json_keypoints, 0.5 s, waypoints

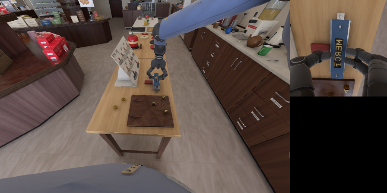R 792 117 872, 1 1 -100, 24 -97 -1, 34, tips 0 -30 159, 15 26 161, -15 26 161. Camera 133 20 1369, 65 19 -74, 28 -96 0
{"arm": {"points": [790.6, 115.1, 991.7, 785.8, 142.5, 871.9, 798.4, 90.5, 871.5], "thumb": [0.0, -29.8, 158.9], "index": [15.2, 26.2, 160.9], "middle": [-15.2, 26.3, 160.5]}}

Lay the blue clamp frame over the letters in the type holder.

{"arm": {"points": [787.9, 115.0, 995.5, 788.5, 135.4, 875.7, 797.6, 97.9, 875.6], "thumb": [0.0, -19.9, 154.3], "index": [15.2, 19.2, 158.1], "middle": [-15.2, 17.6, 157.2]}}
